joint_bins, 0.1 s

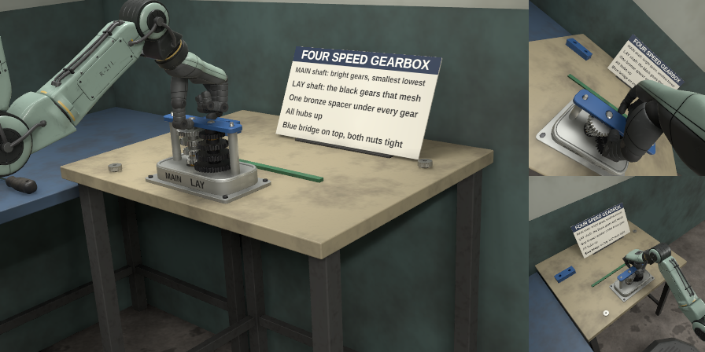R joints 4 -5 127 2 -85 -4, 517 -1 119, 1 -1 -100, 100 2 1, 22, tips 23 27 129, 23 85 131, 8 52 83, -13 49 73. Torso joints 690. Base. Camera -426 -1104 494, 67 67 -32, 69 -72 -6

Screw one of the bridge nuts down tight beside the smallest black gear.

128 129 130 128 125 128 49 128 128 128 128 128 128 128 129 129 128 128 129 128 128 128 128
